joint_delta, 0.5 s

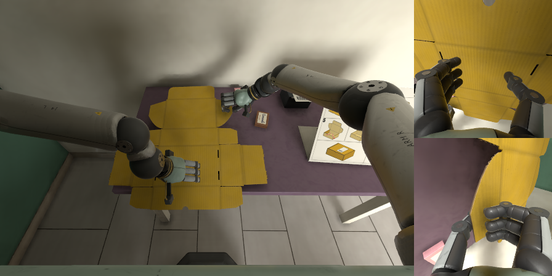R joints 84 19 -114 45 -29 42 44, 743 -79 73, 14 67 -73, -13 74 66, 0, tips 0 0 146, 23 11 108, 0 12 108, -23 11 109. L joints 91 37 -113 132 -58 -34 85, 427 85 74, 34 -22 -92, 7 97 -21, 80, tips 0 50 145, 23 -48 146, 0 -47 146, -23 -48 146. Torso joints 721. Base. Head 0 52. Camera 131 0 660, 61 0 -79, 0 -100 0

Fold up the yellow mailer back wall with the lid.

R500496498491500505500500t500501499i500500500m500500500r500500500 L445485442458576299409501t500500500i500500500m500500500r500501500 B500500500
